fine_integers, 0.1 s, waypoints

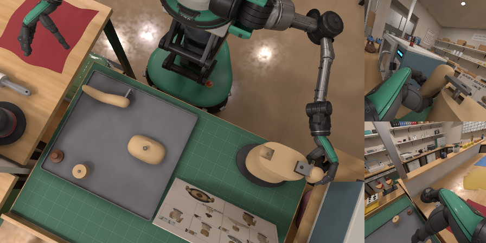R 499 -296 360, 60 43 -67, 57 -82 -1, 96, tips 15 -12 123, 21 106 124, 4 106 125, -13 107 122, -28 104 102. L 487 611 205, 92 -13 -38, -24 -93 -26, 30, tips 15 -24 124, 23 -69 125, 6 -68 125, -10 -43 56, -22 -41 51. Base. Camera 683 234 1187, -18 -8 -98, -42 91 0
49932,-29641,35967,-25439,-7980,-11209,9600,1497,-1199,12308,2110,10570,12422,397,10623,12529,-1253,10672,12161,-2815,10438,10222,48709,61058,20531,-24818,5432,-17028,3011,1509,-2354,12426,2314,-6886,12544,569,-6844,12489,-1046,-4300,5598,-2193,-4150,5067,0,0,0

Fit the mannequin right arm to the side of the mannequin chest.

49929,-29663,35967,-25438,-7979,-11211,9600,1493,-1193,12310,2112,10562,12425,393,10616,12531,-1256,10666,12164,-2816,10434,10224,48725,61117,20045,-24822,5425,-17023,1508,1815,-5754,11246,2184,-5102,12055,594,-5368,11938,-1068,-4328,5587,-2153,-4151,5064,-11,-23,0
